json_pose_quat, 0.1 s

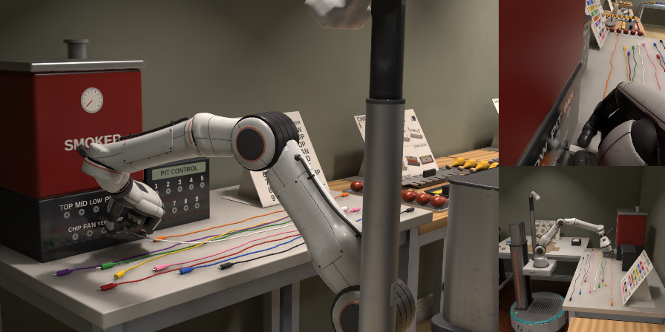R 814 7 41, 50 -2 -87, -2 -100 1, 0, tips 24 51 155, 26 78 157, 9 63 91, -14 61 81, -31 58 74. Base. Camera -614 939 522, 71 -68 -18, -69 -72 0
{"arm": {"position": [0.814, 0.007, 0.041], "rotation": [0.007, 0.966, -0.009, 0.259], "gripper": 0.000, "thumb": [0.024, 0.051, 0.155], "index": [0.026, 0.078, 0.157], "middle": [0.009, 0.063, 0.091], "ring": [-0.014, 0.061, 0.081], "little": [-0.031, 0.058, 0.074]}, "base": [0.000, 0.000, 0.000]}

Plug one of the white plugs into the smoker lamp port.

{"arm": {"rotation": [0.007, 0.966, -0.009, 0.260], "thumb": [0.025, 0.057, 0.153], "index": [0.027, 0.072, 0.154], "middle": [0.009, 0.063, 0.092], "ring": [-0.015, 0.061, 0.080], "little": [-0.030, 0.058, 0.074]}}
